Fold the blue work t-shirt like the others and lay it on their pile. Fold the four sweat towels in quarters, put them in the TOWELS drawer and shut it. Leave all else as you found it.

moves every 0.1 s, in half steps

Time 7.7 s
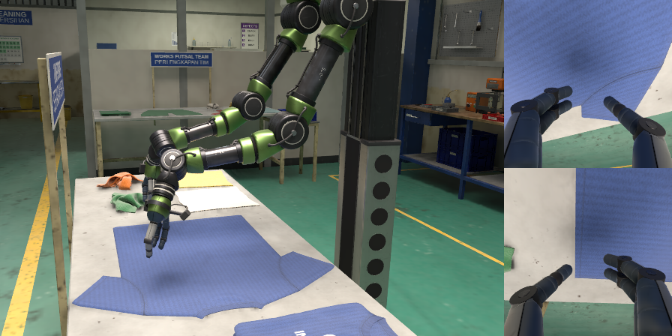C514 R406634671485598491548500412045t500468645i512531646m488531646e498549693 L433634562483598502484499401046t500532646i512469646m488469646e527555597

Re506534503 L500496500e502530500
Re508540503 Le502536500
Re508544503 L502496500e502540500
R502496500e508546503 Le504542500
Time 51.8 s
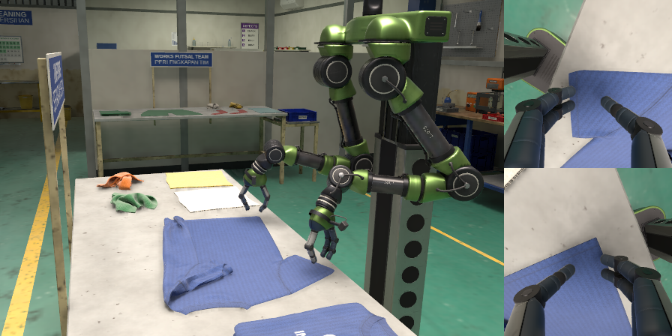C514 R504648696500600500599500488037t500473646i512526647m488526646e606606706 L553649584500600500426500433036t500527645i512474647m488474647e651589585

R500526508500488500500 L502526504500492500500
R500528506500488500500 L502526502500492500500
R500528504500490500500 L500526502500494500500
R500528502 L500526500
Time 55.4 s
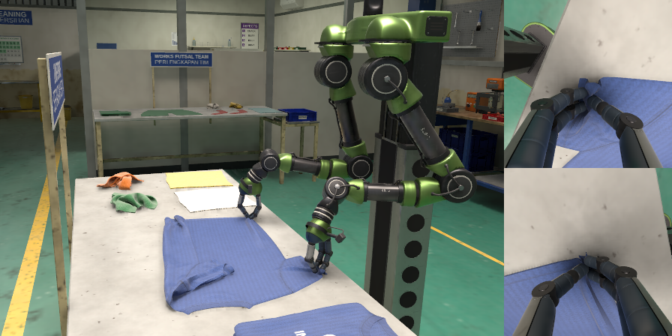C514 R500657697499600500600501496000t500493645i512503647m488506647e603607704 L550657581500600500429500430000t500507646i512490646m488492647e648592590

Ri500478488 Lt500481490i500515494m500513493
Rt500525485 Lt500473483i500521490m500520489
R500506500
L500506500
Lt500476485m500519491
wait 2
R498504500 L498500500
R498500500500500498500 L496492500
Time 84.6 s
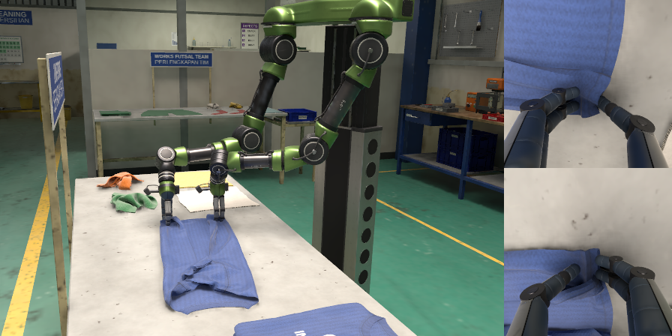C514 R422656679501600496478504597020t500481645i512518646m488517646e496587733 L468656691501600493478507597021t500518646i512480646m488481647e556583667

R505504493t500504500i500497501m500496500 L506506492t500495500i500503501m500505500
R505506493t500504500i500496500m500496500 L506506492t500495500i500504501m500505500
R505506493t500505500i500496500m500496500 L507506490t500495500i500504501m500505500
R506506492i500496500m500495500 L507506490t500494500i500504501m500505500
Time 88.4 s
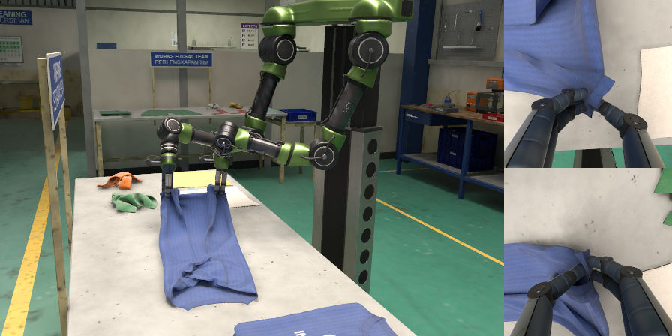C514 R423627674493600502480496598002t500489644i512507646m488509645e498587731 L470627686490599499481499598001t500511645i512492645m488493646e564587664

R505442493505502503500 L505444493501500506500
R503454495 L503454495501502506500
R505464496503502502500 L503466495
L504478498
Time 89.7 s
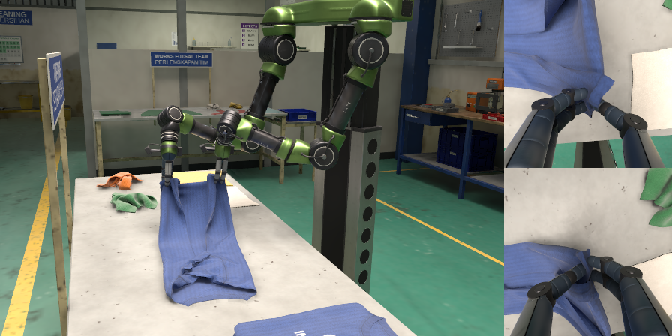C514 R424617673491599505481493598002t500490644i512507646m488509645e497586729 L470617685487599500482498598001t500511645i512492645m488493646e564587664

B502503500
B505509500
L504500498502500501500 B510518500
B515526500
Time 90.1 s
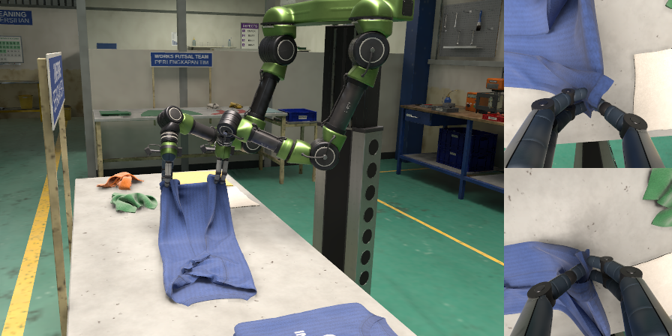C514 R424617669491599505481494598002t500490644i512507646m488509645e497586725 L470617681487599500482498598001t500511645i512492645m488493646e564587659

B520534500
B523541500
B526547499
B529552499
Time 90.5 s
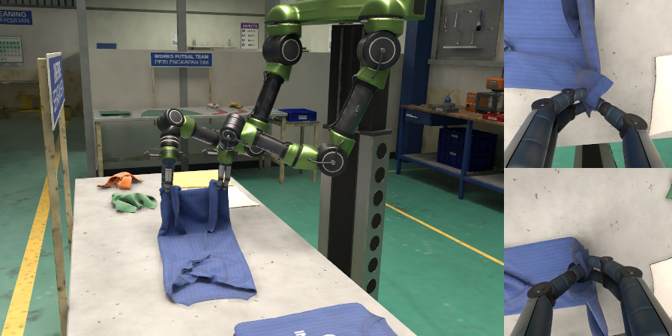C514 R428617649491599505481493598002t500490644i512507646m488509645e501586706 L474617661486599501482497598001t500511645i512492645m488493646e568587640

B532556500
B533558500
L501498498 B534560500
B534561500
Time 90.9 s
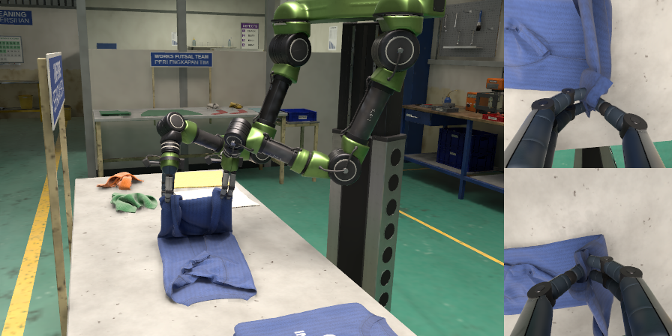C514 R433617621491599505481493598002t500490644i512507646m488509645e506586678 L479617633486599501482497598001t500511645i512492645m488493646e573587612

B534560500
B533557500
B531553500
B528549499
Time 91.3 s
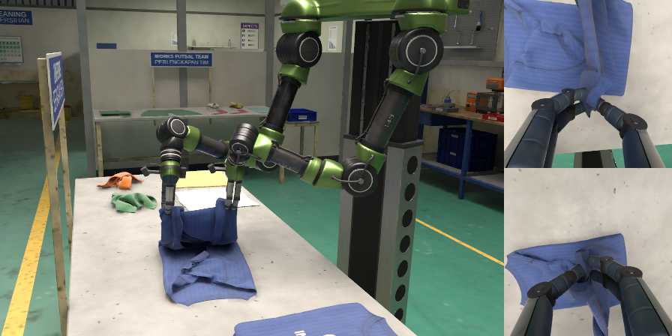C514 R438617593491599505481493598002t500490644i512507646m488509645e511586650 L484617604486599501482497598001t500511645i512492645m488493646e578587584

B524543499
B521537500
B517529500
B512521500
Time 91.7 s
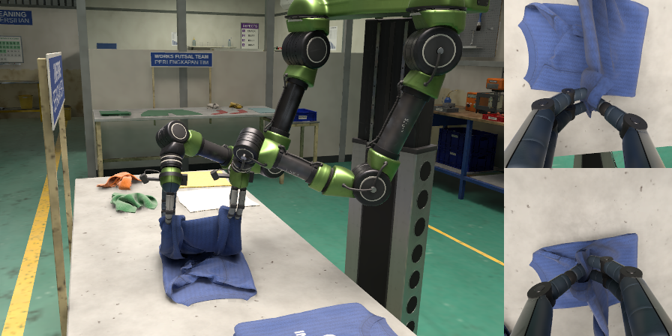C514 R442617574491599506482493598002t500490644i512507646m488509645e515587631 L488617586486599501482497598001t500511645i512492645m488493646e581587565

B507513500
hold
hold
B500500500
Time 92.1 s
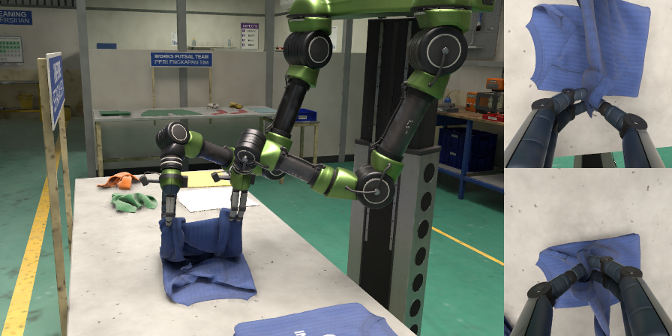C514 R442617571491599505482493598002t500490644i512507646m488509645e515587627 L488617583486599501482497598001t500511645i512492645m488493646e582587561

hold
hold
hold
R506502492503500499500 L506502492503500499500
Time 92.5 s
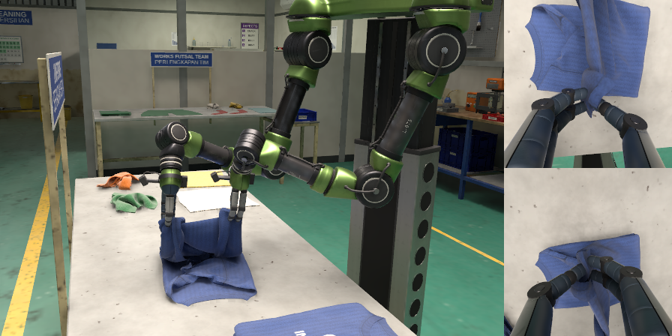C514 R442617571491599505482493598002t500490644i512507646m488509645e515586627 L488617583486599501482497598001t500511645i512492645m488493646e582587561

R508508488504500501500 L508508488506500499500
R511514481507500500500 L511514481508500498500
R513520475510500500500 L513520475512500496500
R514524469511500498500 L513526467515500496500
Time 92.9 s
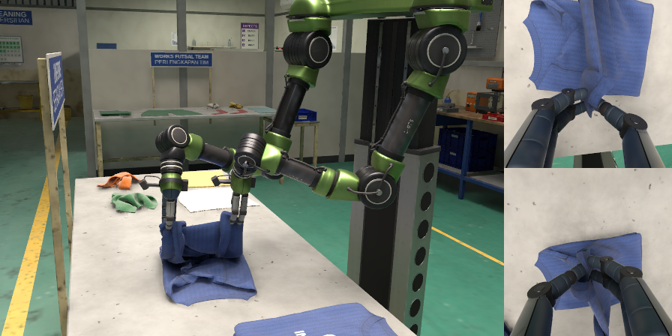C514 R443619568491599509482490598002t500490644i512507646m488509645e515586625 L489620580488599505482493598001t500511645i512492645m488493646e583587560

R516530462514500497500 L514530461518500495500
R517534461514500497500 L515536460518500495500
R517536458516498499500 L517536458519500494500
R518538459516498499500 L517540461519500494500
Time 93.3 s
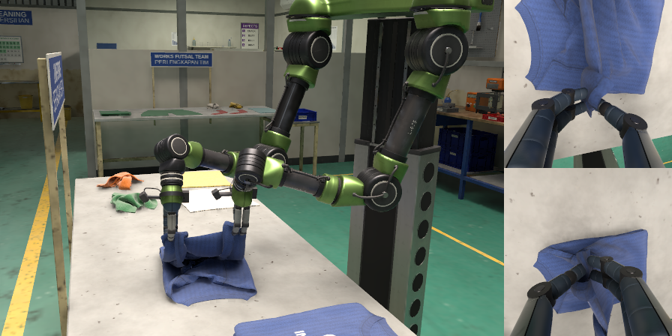C514 R446625562493598518481481596001t500490644i512507646m488509645e514584621 L491625573491598515481483597001t500511645i512492645m488493646e585588557

R517538461516498499500 L515540460521500495500
R516540462517500500500 L517542461519500496500
R516542462517500500500 L514542461520500499500
R516542462519500504500 L516542462522500500500
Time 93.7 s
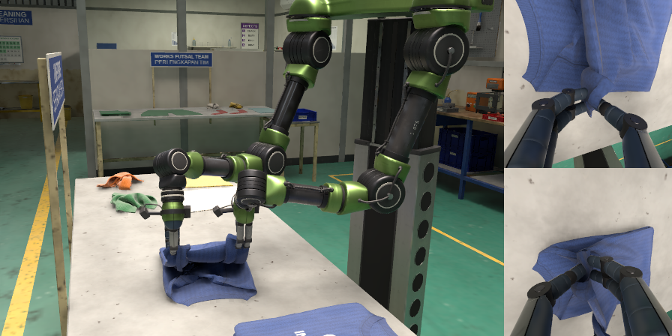C514 R448633555494596528480472594001t500490644i512507646m488509645e512582615 L494633567493596527481472594001t500511645i512492645m488493646e586588553

R515542464521500505500 L513544463522500503500
R514544466521500505500 L512544465522500503500
R514544466521500505500 L512546465521500505500
R511546469521500505500 L511546466521498505500
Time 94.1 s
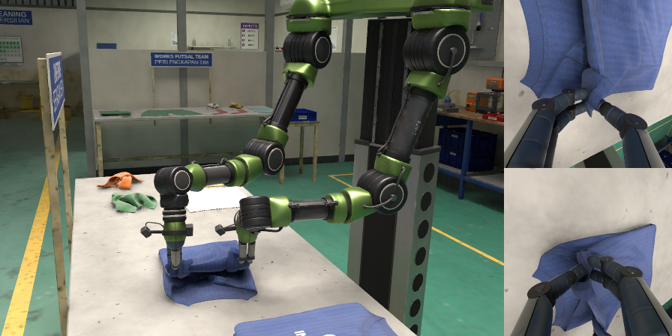C514 R450641549492591540481459589001t500490644i512507646m488509645e510578607 L496641561492591540481459590001t500511645i512492645m488494646e585587550

R513544470521500505500 L511544469521498505500
R511540474518500505500 L509540472518500505500
R510534478515500506500 L509536477517500504500
R507528483512500503500 L505530482512500503500
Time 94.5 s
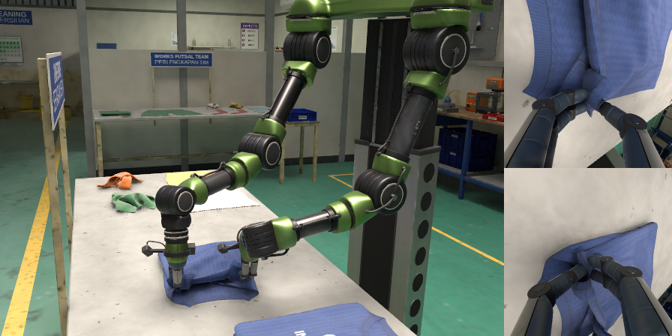C514 R452648545490586551482448584001t500490644i512508646m488509645e507571597 L497648556489586550482449584000t500511645i512493645m488494646e583586546

R505522489511500502500 L505522486511500502500
R505512493
hold
L502500501
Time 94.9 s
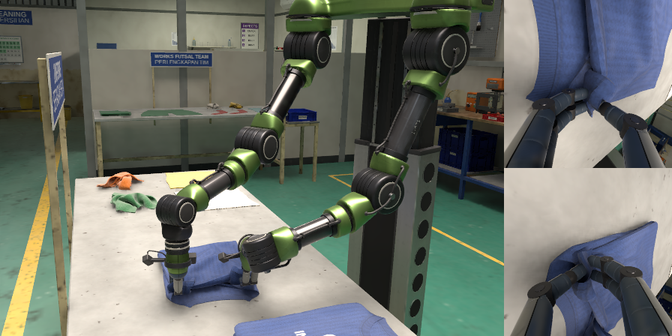C514 R452651543489583555483444581001t500490644i512508646m488509645e505566592 L497651554489583554483444581000t500511645i512493645m488494646e581585544

hold
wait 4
L502500501
hold
hold
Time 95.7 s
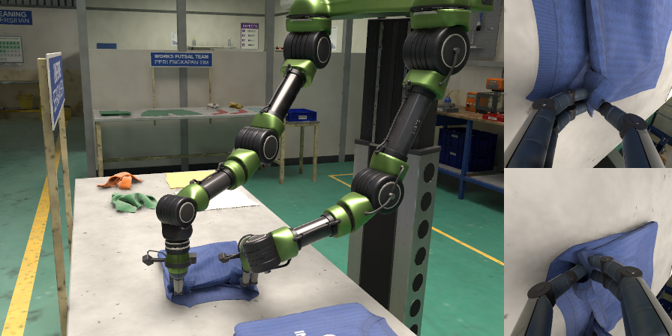C514 R452651543489583555483444581001t500490644i512508646m488509645e505566592 L497651554489583554483445582000t500511645i512493645m488494646e581585544

hold
R502498501494500498500t500519489i500483491m500485493 L500498500496500499500t500478487i500515493m500516492
R502498501488500499500t500507496i500495496m500496497 L500498500489500498500t500490494i500504498m500504497
R503498502482500498500t500493501i500508500m500508501 L502496501482500498500t500506499i500491501m500490500
R504496501479500495500t500488502i500513500m500512501 L503496499479500495500t500511501i500487502m500486501
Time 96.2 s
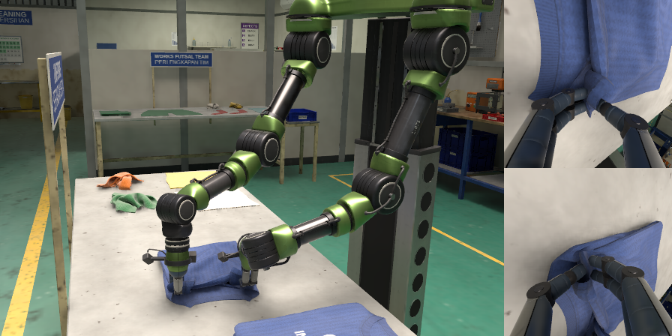C514 R452651543489586550483449584004t500489643i512510646m488511645e506569595 L497651554490586550482449584004t500511644i512490645m488491646e582585545

R504494498477500494500t500487503i500513501m500512502 L504496498478500497500t500513502i500486502m500486501
R502496497477500494500t500491502m500508501 L503496495477500494500t500510501i500491501
R502498494476500496500t500497500i500503500m500503500 L502498494477500494500t500503500i500497500m500496500
R503498492476500496500 L501496491476500496500m500499500
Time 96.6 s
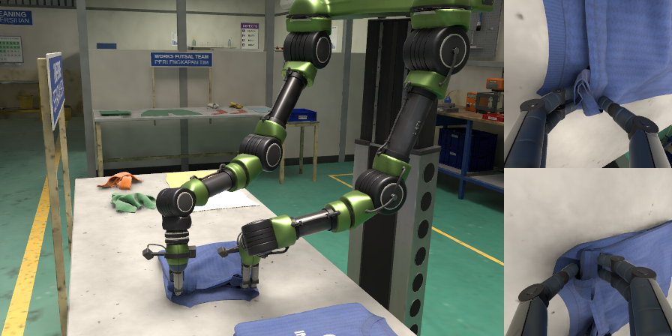C514 R452651542492592538481461590028t500477646i512522647m488522647e508574601 L498651553492592538481461590029t500524646i512478647m488478647e584587547

R504496491476500496500m500499500 L502498489476500496500m500501500
R505498489475500495500 L505498486473500496500t500499500
R506500485473500494500 L506500485472500495500
R506502480472500495500 L508500481473500494500
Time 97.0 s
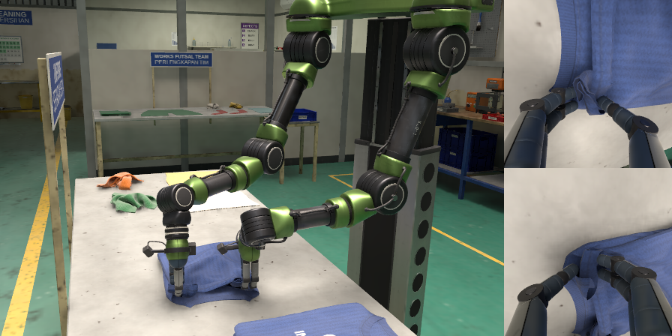C514 R453651539495597524480476595027t500478645i512521646m488521647e510577606 L498651550495597523480476595027t500523645i512478647m488479647e585587549

R506500477473500494500 L506502477473500494500
R507502476475500495500 L507502476475500495500
R507500476479500495500 L507500476479500495500
R507498476481500496500 L508498474481500496500
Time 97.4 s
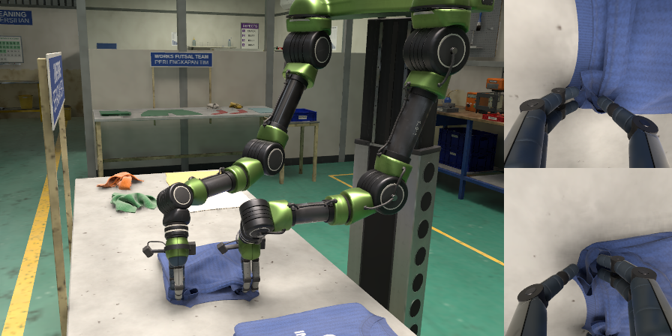C514 R454652534498600509480491597027t500478645i512521646m488521647e510579608 L499652546498600509480491598027t500522645i512479647m488479647e586588550

R508496474483500496500 L508496474483500496500
R508494474487500498500 L508494474487500498500
R507486476491500499500 L507486476491500499500
R506476480 L506476480
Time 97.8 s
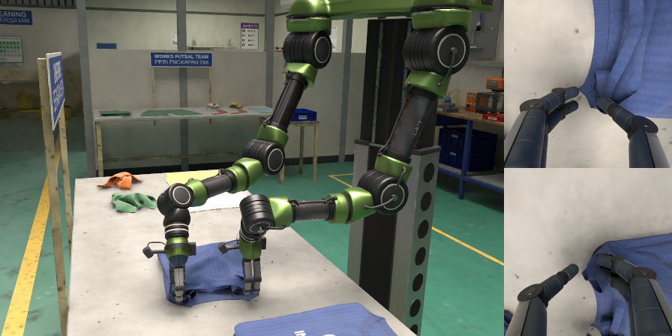C514 R455651530500600501479499598027t500478645i512521646m488521647e510579608 L500651541500600500480500598027t500522645i512479647m488479647e586588550

R506464485 L506466485
R505458489 L504458491
R503452495 L503452495
R503452499 L501452498
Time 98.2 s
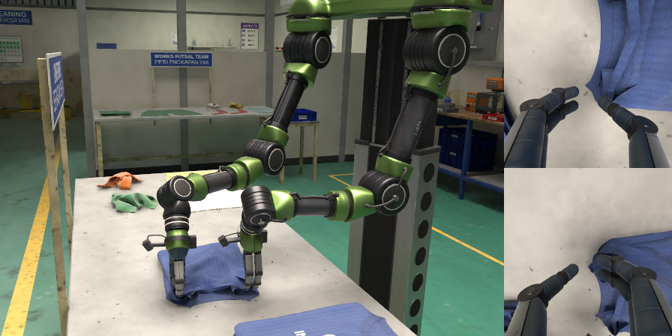C514 R455644527500600500479500598027t500478645i512521646m488521647e511579608 L501644538500600500480500598027t500522645i512479647m488479647e586588550

R502464501 L502466501
L502482501
hold
hold
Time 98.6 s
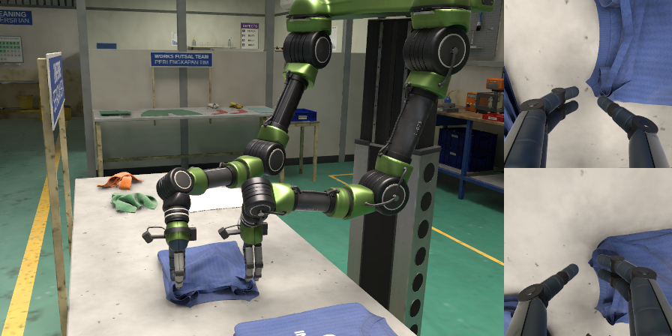C514 R455640527500600500479500598027t500478645i512521646m488521647e511579608 L501640538500600500479500598027t500522645i512479647m488479647e586588550

hold
R502498504500502500500t500496500i500504500m500505500 L502500504500498500500t500504500i500496500m500496500
R502500508502506501500t500487500i500513500m500513500 L500502507502494501500t500513500i500488500m500487500
R501502513504510501500t500481500i500519500m500519500 L499504512503490502500t500519500i500481500m500481500
R500504517504512501500m500516500 L499504516506488502500m500484500
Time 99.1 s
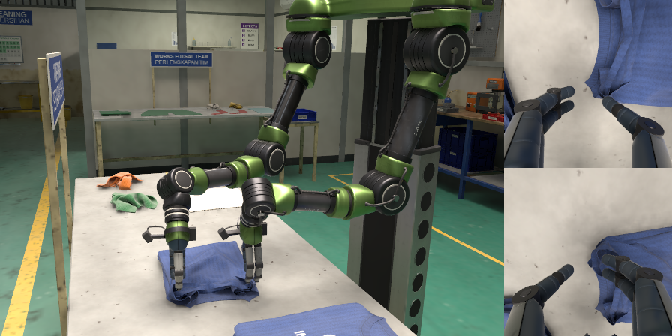C514 R455640528500600501482499598047t500467646i512531646m488531647e511579609 L500640539499600500477499597047t500533646i512469647m488469647e587588550

R501506520507516500500 L499506519506486502500
R500506522507518500500i500504500 L498506521506484502500
R499506523507518500500 L498506521505482503500
R499506523507518500500 L497506522507482505500
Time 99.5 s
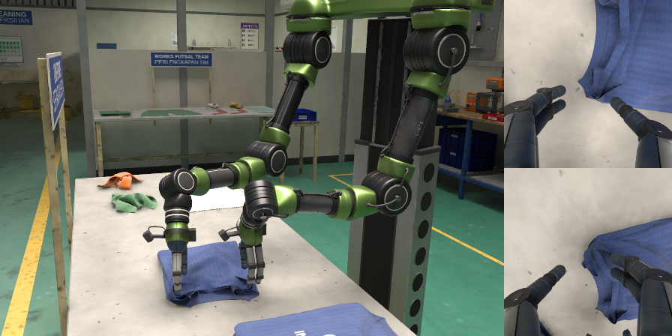C514 R455641532500600505492495600065t500458645i512540646m488540647e512580610 L500642543498600504468496595065t500542645i512460647m488460647e589589551

R499506523507518500500 L497508522507482505500
R499506523509518501500 L498508521508482503500
R500506522509520501500 L498508521506482502500
R500506522507520500500 L498506521506482502500
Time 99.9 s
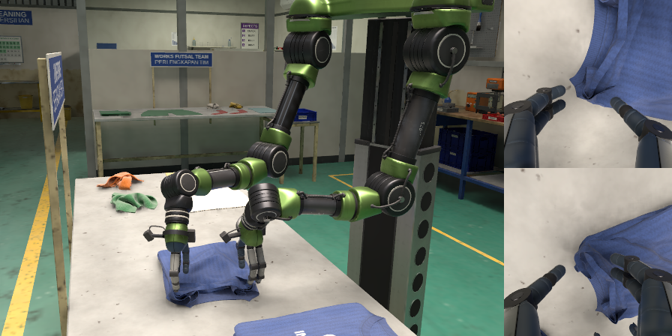C514 R454643536501600509503491600065t500458645i512540646m488541647e514581611 L499643546496600508458491590065t500542645i512459647m488460647e591589552

R500506522507518500500 L498506521505484503500
R500506522506516502500 L499506519505484503500
R500504517506512502500 L500506517505488503500
R501504513504510501500 L500504514503490502500
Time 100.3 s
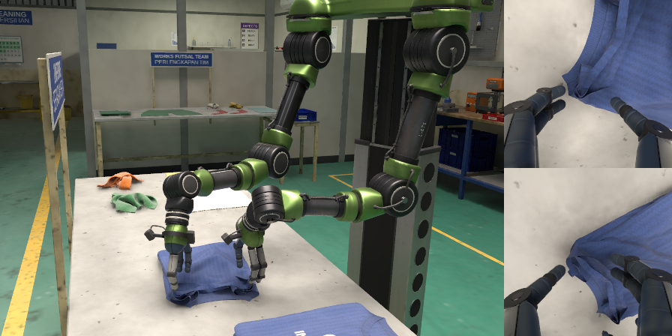C514 R454644539502599513513487598065t500458645i512540646m488541647e515582613 L498644549494599510450488586065t500542645i512459647m488460647e594590553

R502504508 L500506507
R501508506 L501508503
R501514503 L502514501
R502518501 L502518501
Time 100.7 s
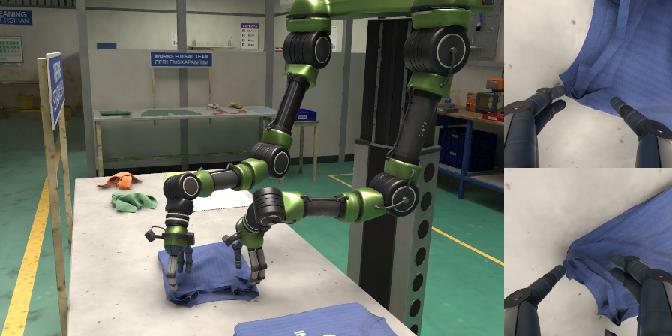C514 R454646540502599514516486598065t500458645i512540646m488541647e515582613 L498646550493599511448487584065t500542645i512459647m488460647e594590554

R502522501 L502522501
R502522501 L502522501
R502522501 L502524501
R502522501 L502524501
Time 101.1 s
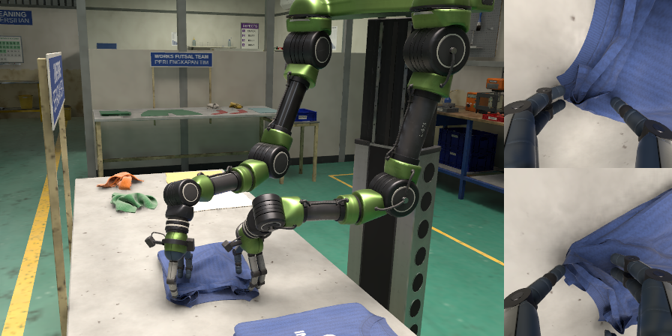C514 R454650540502599514515486598065t500458645i512540646m488541647e514582612 L498650550493599511448487584065t500542645i512459647m488460647e594590554

R503522499 L502524501
R503522499 L503522499
R503518499 L503518499
R502514501 L503514499
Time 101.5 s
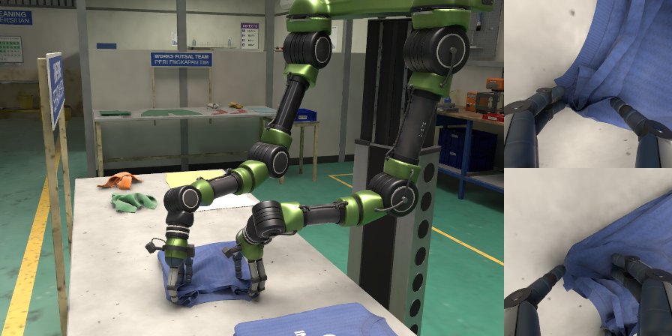C514 R454654540502599514515485598066t500458645i512541646m488541647e514582612 L498654550493599511448487584065t500542645i512459647m488460647e594590553

hold
hold
R502500501
L502500501
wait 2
R502502501497500501500 L502502501
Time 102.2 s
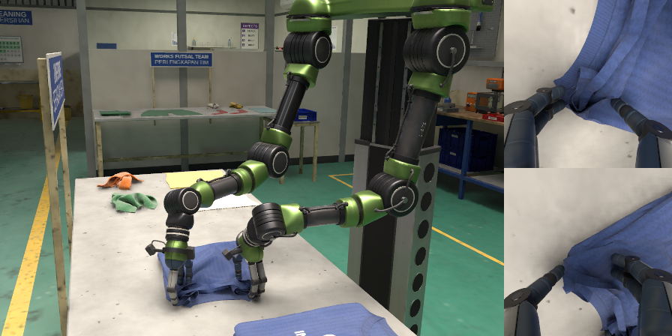C514 R454655540502599514515486598066t500458645i512541646m488541647e514581612 L498655550493599511448487584066t500542645i512459647m488460647e594590553

R502504501 L502504501497500498500
R502506501494500501500 L502504501495500497500
R502506501i500500501 L502506501495500497500
Li500499500
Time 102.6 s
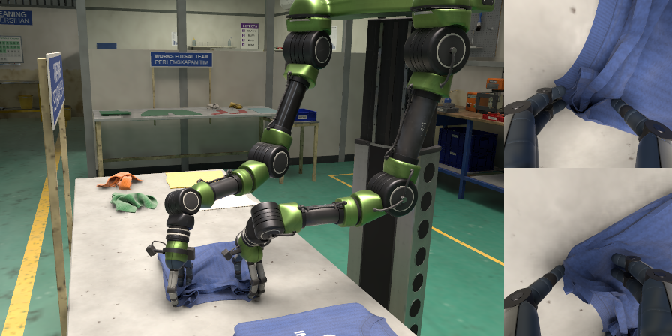C514 R454655540502599512516488598066t500458645i512542647m488541647e514582612 L498656550495599508448490585066t500542645i512460646m488460647e593590554

Ri500499501 L502504501498500499500
hold
Ri500498500
hold
Li500498501
Ri500498500
hold
Lt500499500
Ri500498500
Ri500497500 Li500498500
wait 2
R502504501 L502504501502500501500i500497500
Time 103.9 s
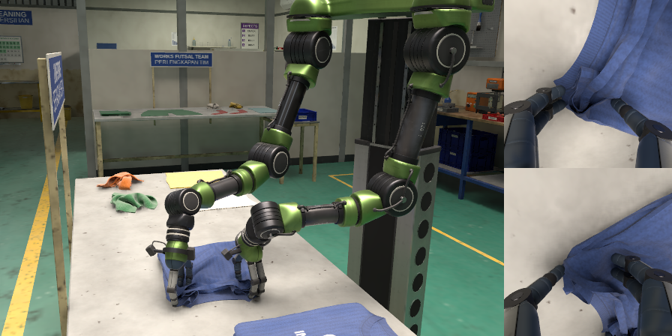C514 R454656540502599512516488598066t500458645i512541646m488541647e514582612 L498656550495600508448490585066t500542645i512459646m488460647e593590554

R502506501500500500500m500500499 L502506501503500502500
R502506501503500499500
Li500498501
L503506499503500499500
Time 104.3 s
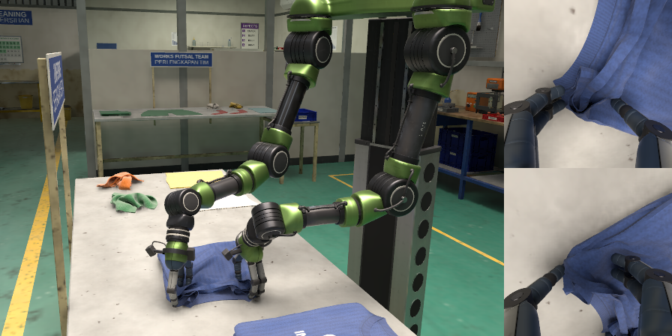C514 R454656540502599513516487598066t500458645i512541646m488541646e514581612 L498656550493599509448489584066t500542645i512459646m488460647e593590554

hold
Rm500500501
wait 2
Ri500497500
Rt500505500i500494500m500495500 Lt500495500i500504501m500505500
R502506504 L499506504i500505501
